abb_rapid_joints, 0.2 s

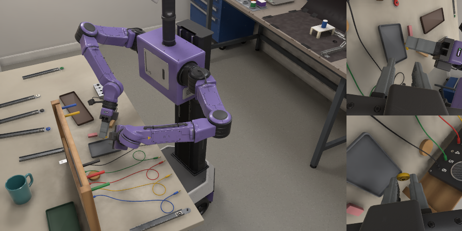R joints 115 10 64 106 -97 -58 -13, 498 94 101, 53 30 -79, 50 65 58, 21. L joints 88 70 93 100 -21 -80 10, 501 202 162, -1 -78 -62, -55 -52 66, 32. Torso joints 678. Base. Camera 962 1199 1169, -47 -61 -64, -79 62 0
T_ROB_R: MoveAbsJ [114.5,10.4,64.0,106.4,-97.0,-57.8,-12.9], vmax, fine, tool0;
T_ROB_R: g_MoveTo 20.8;
T_ROB_L: MoveAbsJ [87.6,69.6,92.6,99.9,-20.7,-79.7,9.6], vmax, fine, tool0;
T_ROB_L: g_MoveTo 31.7;
Set_torso [678.5];
Set_base [0.0,0.0,0.0];

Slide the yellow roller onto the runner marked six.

T_ROB_R: MoveAbsJ [111.7,22.8,67.3,111.4,-102.9,-46.6,-9.8], vmax, fine, tool0;
T_ROB_R: g_MoveTo 12.6;
T_ROB_L: MoveAbsJ [79.0,67.8,95.8,100.3,-8.6,-69.1,-5.4], vmax, fine, tool0;
